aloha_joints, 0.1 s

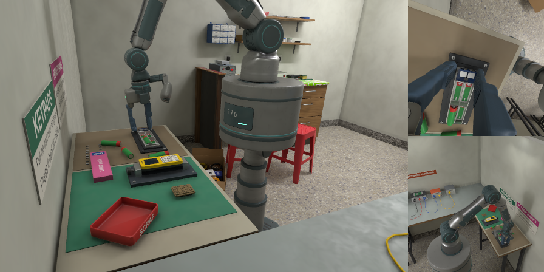R joints 26 47 112 -2 28 -90, 452 -206 31, -11 4 -99, -91 41 12, 41. Torso joints 263. Base. Camera 1015 619 351, -69 -64 -34, -69 72 3
[0.447, 0.822, 1.952, -0.030, 0.485, -1.569, 0.46, 0.263, 0.000, 0.000, 0.000]

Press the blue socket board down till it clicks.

[0.447, 0.810, 1.965, -0.030, 0.483, -1.569, 0.46, 0.263, 0.000, 0.000, 0.000]
